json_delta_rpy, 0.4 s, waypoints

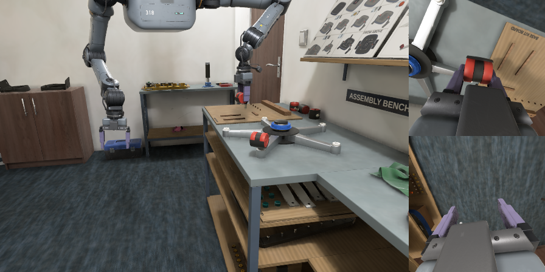R 171 -294 -12, 4 -11 -99, -21 -97 10, 94. L 220 328 147, -1 1 -100, -99 15 1, 53. Base. Camera 1324 -354 363, -88 37 -30, 40 92 -3

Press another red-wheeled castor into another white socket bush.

{"right": {"position": {"x": -0.1, "y": -0.4, "z": 0.0}}, "left": {"position": {"x": 61.6, "y": -141.9, "z": -22.1}, "rotation": {"roll": -0.8, "pitch": -0.5, "yaw": -21.6}, "grip": 0.46}, "base": {"forward": 0.1, "left": -0.1, "turn_left": 0.0}}
